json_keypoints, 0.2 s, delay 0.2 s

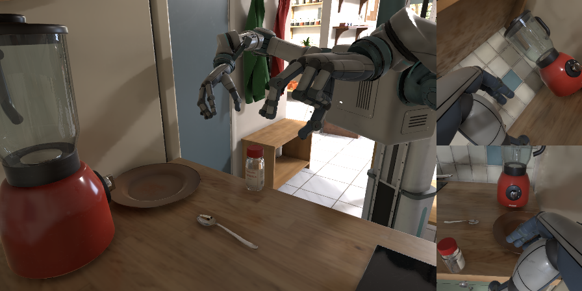R 492 -68 162, -16 54 -83, 96 26 -1, 65, tips 15 10 122, 21 89 123, 4 92 123, -12 94 119, -28 93 103. L 518 280 225, 55 6 -84, -84 0 -55, 58, tips 15 -10 122, 24 -84 123, 6 -84 123, -9 -32 78, -19 -32 70. Camera 744 640 346, -29 -89 -36, -95 32 -3
{"right": {"points": [510.8, -132.2, 261.3, 451.0, -78.8, 162.5, 533.2, -56.4, 161.5], "thumb": [15.1, 10.0, 122.4], "index": [21.2, 88.8, 122.8], "middle": [4.1, 91.7, 122.8], "ring": [-12.5, 93.7, 119.5], "little": [-27.7, 93.4, 102.6]}, "left": {"points": [452.4, 272.6, 325.0, 485.1, 279.8, 203.3, 550.8, 279.7, 246.3], "thumb": [15.2, -10.4, 122.0], "index": [23.6, -84.1, 123.2], "middle": [5.8, -83.6, 123.1], "ring": [-8.8, -31.6, 78.0], "little": [-18.6, -32.2, 70.3]}}

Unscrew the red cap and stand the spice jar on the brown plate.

{"right": {"points": [509.7, -126.3, 209.4, 441.9, -47.3, 132.9, 535.3, -24.7, 133.8], "thumb": [15.5, 1.8, 122.2], "index": [21.2, 92.6, 121.7], "middle": [4.1, 93.3, 122.9], "ring": [-12.5, 94.1, 119.3], "little": [-27.5, 93.5, 103.1]}, "left": {"points": [430.2, 257.7, 305.3, 494.4, 260.2, 199.0, 538.4, 250.1, 244.8], "thumb": [15.2, -17.5, 121.6], "index": [23.6, -81.9, 123.2], "middle": [6.3, -80.4, 122.6], "ring": [-8.8, -30.5, 76.7], "little": [-17.8, -32.3, 69.5]}}
